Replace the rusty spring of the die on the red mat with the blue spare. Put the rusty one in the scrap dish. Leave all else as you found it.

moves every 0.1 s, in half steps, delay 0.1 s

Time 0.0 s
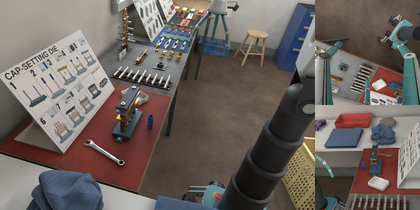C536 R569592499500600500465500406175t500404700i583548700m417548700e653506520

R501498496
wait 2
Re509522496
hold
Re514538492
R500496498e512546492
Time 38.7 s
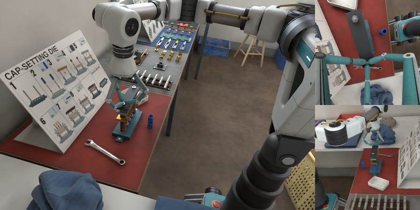C536 R481618399500600500553500415016t500485667i513507667m487507667e532547472

Ri500501501m500500501
Rt500505500i500501500m501500500
Rt500505500m499500500
Rt500501499i499499499m502499499
Rt500503498i495497498m505497498
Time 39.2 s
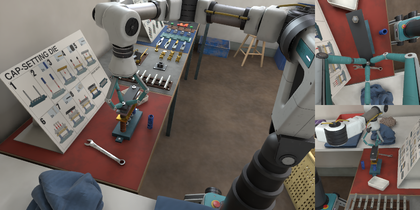C536 R481618400500600500553500415013t500490668i513508667m487507668e532547472

Rt500505496i492495496m508496496
Ri494497497m505497497
R503498496502474500500t500502499i498499500m502499499
R503498496502430500500t500501499i498499499m503498498
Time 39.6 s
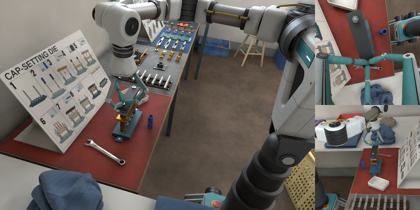C536 R481618399500600500558500419007t500492666i509506666m490505666e532547472

R503498496500388500500i497498499
R502500498500364500500
R502498498500356500500t500502499m504499498
R502498498500354502500t500503499i496498498m505498498
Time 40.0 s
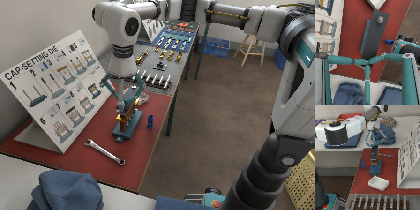C536 R481618399500600500596500471007t500492665i509505666m490505666e532547472

R502498498500354500500t500504498m505498497
R502498498500354500500
R502500498500354500500
R502498498500354500500e503494505
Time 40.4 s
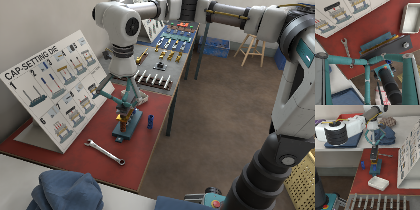C536 R481618399500600500586500552007t500492665i509505666m490505666e532547472

R502498498500354500500
R502498498500354500500
R502498498500354500500
R502498498500354500500
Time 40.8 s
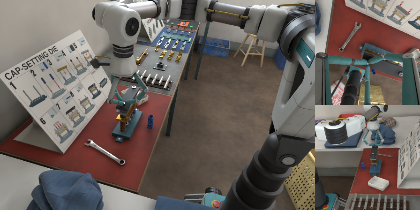C536 R481618399500600500519500598007t500492665i509505666m490505666e532546472

R502498498500354500500
R502498498500354500500
R502498498498354500500
R502498498498354500500
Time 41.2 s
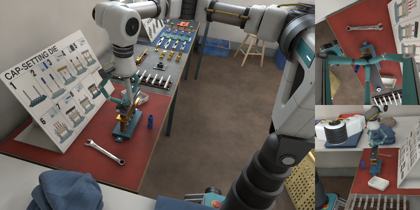C536 R481618399500600500439500579007t500492665i509505666m491505666e532546472

R502498498498354500500
R502498498500352500500
R502498498500352502500
R500498498500354502500
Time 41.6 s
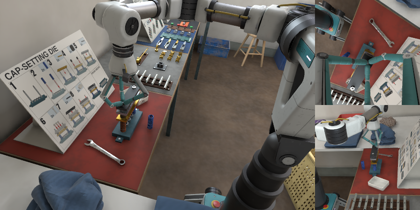C536 R481618399500600500400500507007t500492665i510505666m491506666e532546472

R500498498500380500500i495497497
R500500498500424500500
hold
Rt500502499i496498497m503498498
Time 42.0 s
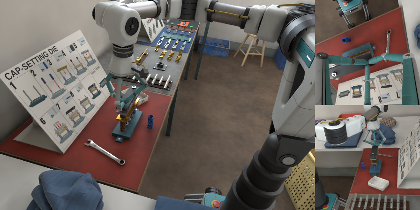C536 R481618399500600499410500455007t500492665i510505666m491505666e532546472

Rt500503499m504497498
Ri495497497m505497498
Rt500502499i496498498m503498498
R500498498500504500500t500501499i499499499m501499499
R500498498500514500500t500499500i501500500m499500500
R500498498500554500500t500498500i501501500m499501500e502494502
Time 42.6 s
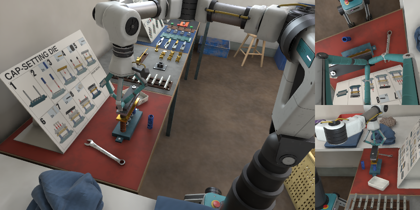C536 R481618399500600499410500457007t500492665i510505666m491505666e532546472

R502498498500598500500t500498500i502502500m498501500
R502498498500632500500t500497500i503502500m497502500
R503498496500646500500t500497500
R500498498500650500500t500497500i501500500
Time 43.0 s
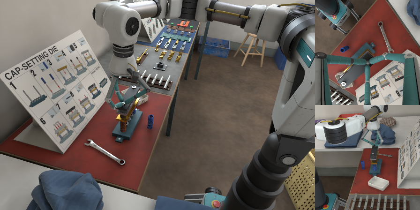C536 R481618399500600499402500519014t500489665i513507666m488507666e533545472

R500498498500650500500t500497501i500500501m499501501
R502498498500650500500t500497502i501501501
R503498496500650500500t500497502i501501501
R503498496500652500500i501501501m499500501
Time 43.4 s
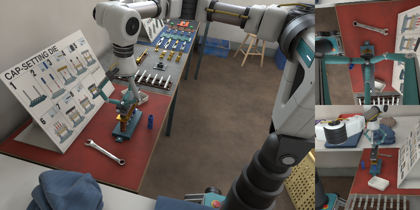C536 R481618399500600499451500587018t500485667i514508667m487508667e533546472

R503498496500652500500
R503498496500652500500
R502498498500650500500
R500498498500650500500e500498500
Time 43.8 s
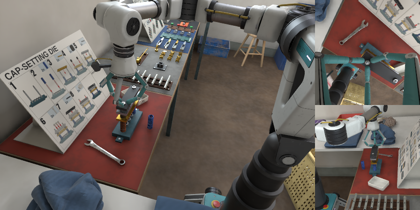C536 R481618399499600500545501590019t500484667i514508667m486508667e533546472

R500498498500650500500
R500498498500650500500
R503498496500650498500
R503498496500652498500
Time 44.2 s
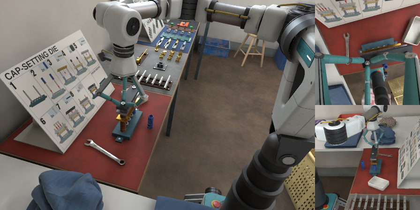C536 R481618399500600500594500535019t500484667i514508667m486508667e532546472

R503498496500652500500
R500498498502652500500
R500498498500650500500
R500498498500650500500
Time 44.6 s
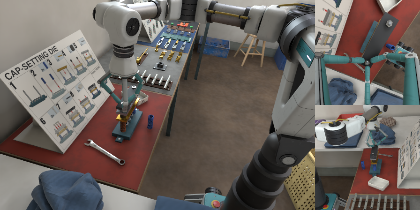C536 R481618399500600500587500450019t500484667i514508667m486508667e532547472

R500498498500650500500
R502498498500650500500e500500500
R502498498500642500500
R502498498500602500500
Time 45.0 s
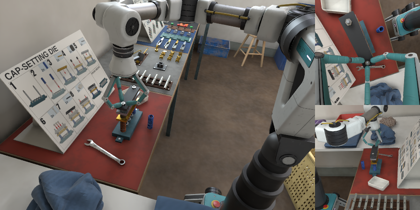C536 R481618399500600500520500402019t500484667i514508667m486508667e532547472

R502498498500556500500
hold
hold
hold
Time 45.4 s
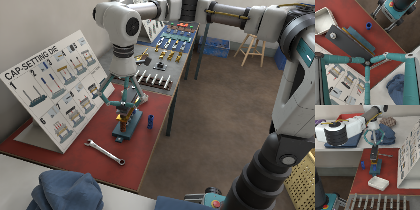C536 R481618399500600500495500400019t500484667i514508667m486508667e532547472

hold
Rt500504500i496498500m504498500
hold
Rt500504500i496497500m504498500
Rt500504500i496497500m504498500
Rt500504500i496497500m500500499
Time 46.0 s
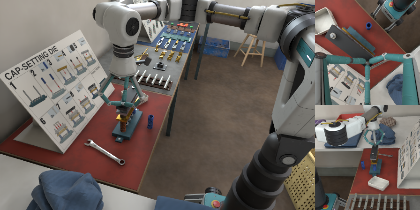C536 R481618399500600500495500400011t500488667i510506667m489506668e532547472

Rt500499500i499500499m501499499
R500498498t500502498i497498497m504498497
Rt500503497i495497496m506497497
R500498498500474500500i496497498
R500498498500428500500t500502499i495498498
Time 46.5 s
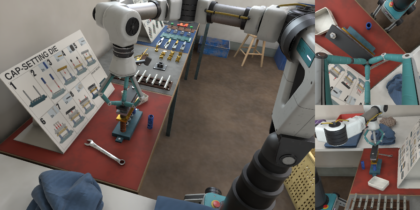C536 R481618399500600500496500400007t500491665i509505667m490505667e532547472

R502498498500386500500t500501500
R502498498500360500500t500502500i494497497m506497497
R502500498502352500500t500502499
R502500498502348500500t500503499i493496496m507496496
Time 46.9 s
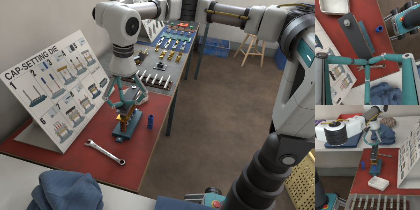C536 R481618399500600500555500416007t500492665i509505667m490505667e532547472

R502500498500348500500m508496496
R502500498500348500500
R502500498500348500500
R502500498500348500500
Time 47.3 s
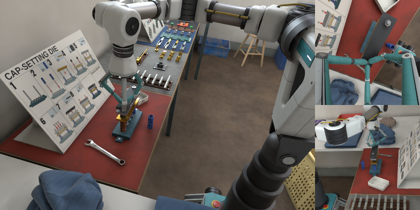C536 R481618399500600500599500488006t500492665i509505667m491505667e532547472

R502500498500348500500
R502500498500348500500
R502500498500348500500
R502500498500348500500
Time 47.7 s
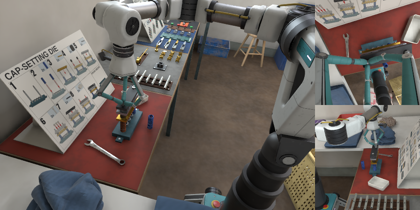C536 R481617399500600500573500569006t500492665i509505667m491505667e532546472

R502500498500348500500
R502500498500348500500
R502500498500348500500e502494502
R502500498500348500500
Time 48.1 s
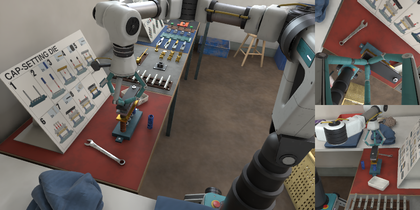C536 R481617399500600500494500600006t500492665i509505667m491505667e532546472

R502500498500348500500
R502500498500350500500
R502500498500350500500
R502500498500348500500
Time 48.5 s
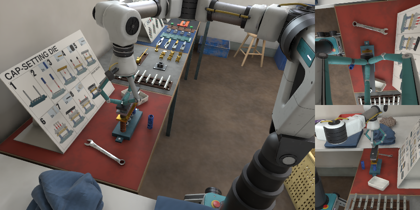C536 R481617399500600500420500560006t500492665i509505667m491505667e532545472

R502500498500348500500
R502500498500348500500
R502500498500374500500
R502500498500420500500
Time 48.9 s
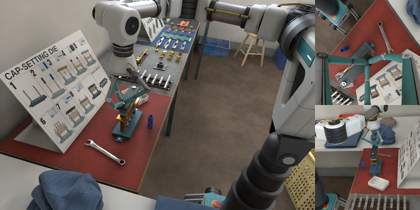C536 R481617399500600500403500477006t500492665i509505667m491505667e532545472

hold
hold
hold
hold
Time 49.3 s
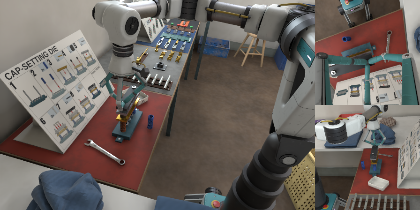C536 R481617399500600500411500454006t500492665i509505667m491505667e532545472

R502500498500504500500i494497497m506497497
R502500498500516500500t500501499i498499499m502499499
R502500498500556500500t500499500i501500500m499500500
R502500498500600500500t500498500i501501500m499501500
R502500498500634500500t500497500i502501500m498501500
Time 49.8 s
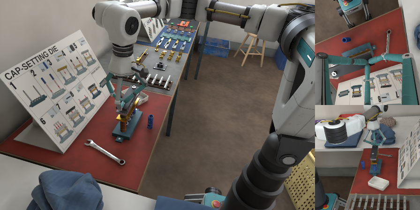C536 R481617399500600500405500469007t500492665i510505667m490505667e532545472

R502500498500646500500t500497500i502502500m497501500
R502498498500650500500t500496500i503502500m496502500
R500498498500650500500i503502500e502498502
R501496496500650500500t500498501i502501500
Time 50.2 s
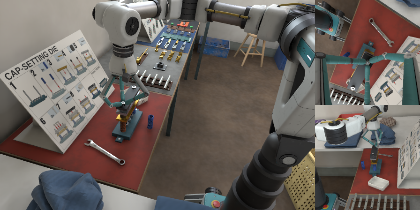C536 R481618399500600500419501558017t500486665i514507667m486508667e533546472

R501498496500650500500t500498501
R503498496500652500500t500498501
R502498498500652500500t500498501
R502498498500652500500t500499501
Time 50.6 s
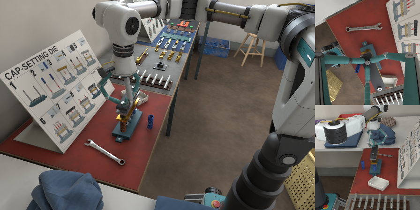C536 R481618399500600499481501598019t500484666i514508667m486508667e533546472

R502498498502650500500
R501498496502650500500t500500501
R501498496502650500500
R501498496500650500500e500498500
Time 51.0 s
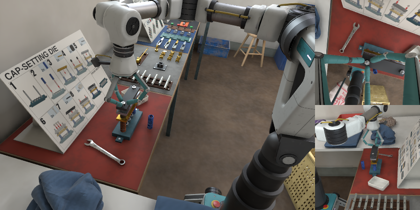C536 R481618399500600500563500578020t500484667i514508667m486508667e532546472

R502498498500650500500i500501500
R502498498500650500500
R502498498500652500500
R500498498500652500500
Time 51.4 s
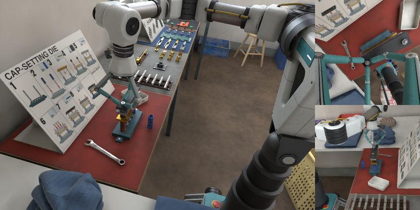C536 R481618399500600500600500503020t500484668i514508667m486508667e532546472

R500498498500652500500
R500498498500650500500
R503498496500650500500
R503498496500650500500
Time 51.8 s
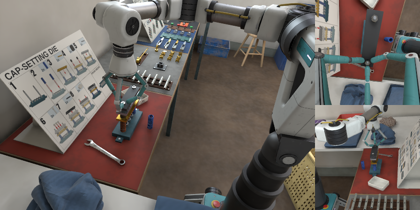C536 R481618399500600500567500425020t500484668i514509667m486508667e532547472

R502498498500642498500
R500498498500602498500
R500498498500556500500
hold
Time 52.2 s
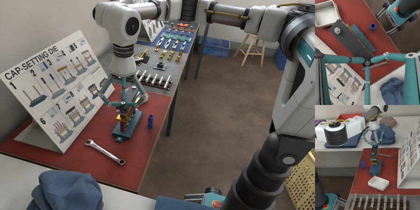C536 R481618399501600500500500400020t500484668i514509667m486508667e532548472

hold
hold
hold
Rt500505500i496498501m504498501
hold
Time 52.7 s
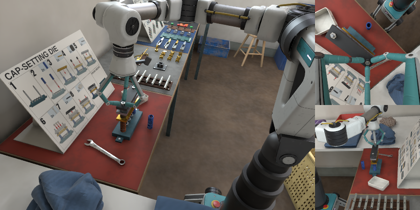C536 R481618399500600500495500400018t500485668i514508667m486508667e532548472

Rt500505500i496497500m504498500
Rt500505500i495497500m505497500
Rt500501500
Rt500502498i498499498m502499498
Rt500504496i495497495m505497495
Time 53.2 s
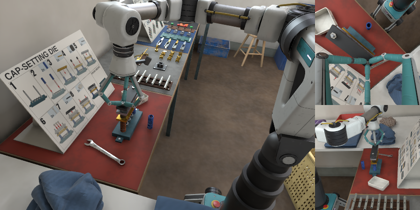C536 R481617399500600500495500400009t500489668i509506669m490506669e532548472

Rt500507495i493496494m507496494
R502498498500474500500t500505497i494496496m506497496
R502498498500428500500
R502498498500384500500m506496497
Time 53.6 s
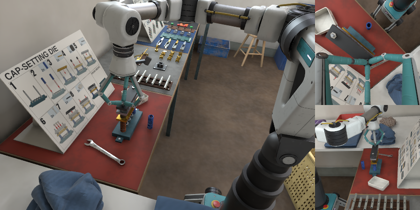C536 R481618399500600500502500400007t500492665i509505667m491505667e532548472

R502498498502360500500i493496496m507496496
R502498498502352500500
R502498498502350500500
R502498498500348500500
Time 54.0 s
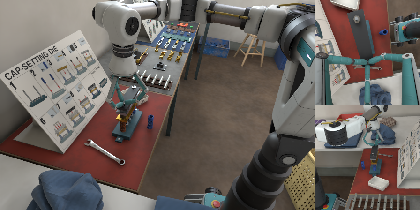C536 R481617399500600501579500438007t500492665i509505667m491505667e532547471

R502498498500348500500e501492504
R502498498500348500500
R502498498500348500500
R502498498500348500500
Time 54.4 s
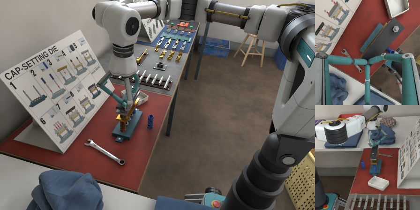C536 R481617399500600501599500510007t500492665i509505667m491505667e532546472

R502498498500348500500
R502498498500348500500
R502498498500348500500
R502498498500348500500
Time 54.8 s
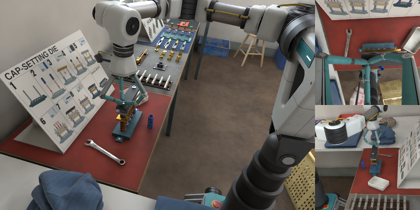C536 R481617399500600500556500583007t500492665i509505667m491505667e532546472

R502498498500348500500
R502498498500348500500
R502498498500348500500t500505498
R502498498500348500500
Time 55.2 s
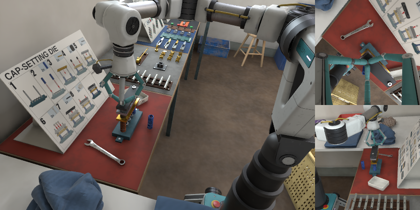C536 R481617399500600500473500596007t500492665i509505667m491505667e532546472

R502498498500348500500
R502498498500348500500
R502498498500350500500
R502498498500350500500
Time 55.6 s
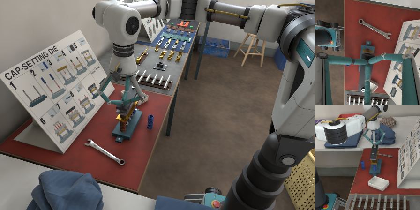C536 R481617399500600500409500541006t500492665i510505667m491505667e532546472

R502498498500348500500
R500500498500374500500e500494500
R500500498500420500500
hold
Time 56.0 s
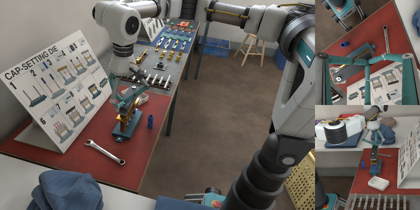C536 R481617399500600500407500463006t500492665i510505667m491506667e532545472

hold
hold
hold
R502500498500504500500t500503498i494498497m505497497
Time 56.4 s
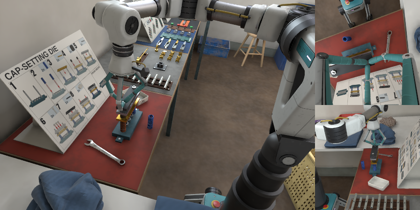C536 R481617399500600500411500454006t500492665i510505667m491506667e532545472

R502500498500516500500t500501499i498499499m502499499
R502500498500556500500t500499500i501500500m499500500
R500498498500600500500t500498500i501501500m499501500
R500498498500634500500t500497500i502501500m498501500
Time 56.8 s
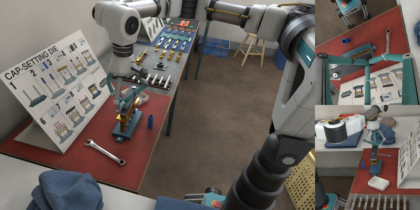C536 R481617399501600500403501478008t500492665i511506667m490506667e532545472

R500498498500646500500t500497500i502502500m497501500
R500498498500650500500t500496500i503502500m496502500
R503498496500650500500m498501500
R503498496502652500500t500497501m499501500
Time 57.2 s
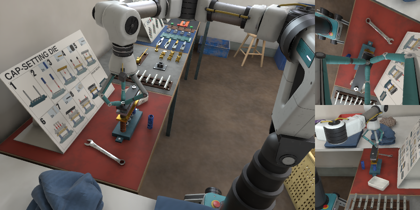C536 R481617399501600499419501558017t500487665i514508667m487508667e532545472

R503498496502650500500t500498502
R500498498502650500500t500498502m499500501
R500498498500650502500
R502498498500652502500i500500501
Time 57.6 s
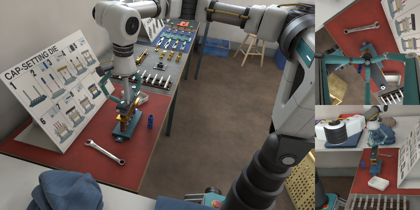C536 R481617399500600500503500600019t500485667i514508667m486508668e532546472

R503498496500652500500t500499500
R503498496500650500500e500498500
R501498496500650500500
R500498498500650500500
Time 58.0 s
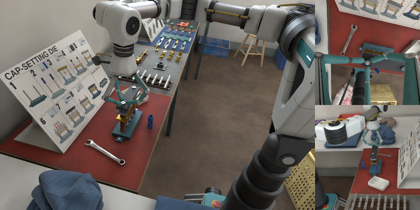C536 R481617399500600500578500563020t500484667i514508668m486508668e532546472

R502498498500650500500
R502498498500652500500
R502498498500652500500
R503498496500650500500
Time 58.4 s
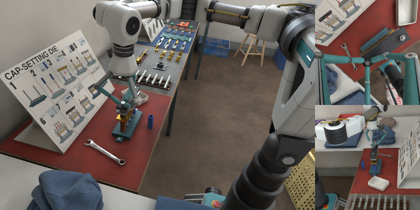C536 R481617399500600500600500491020t500484667i514508668m486508668e532546472

R501498496500650498500
R500498498500650498500
R500498498500652498500
R500498498500650500500e500498500
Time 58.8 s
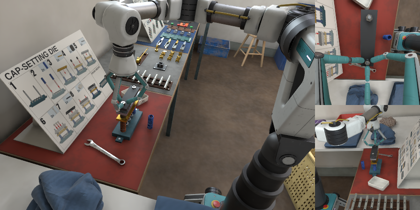C536 R481617399500600500558500419020t500484667i514508668m486508668e532547472

R500498498502642500500
R500498498502602500500
R503498496500556500500
hold
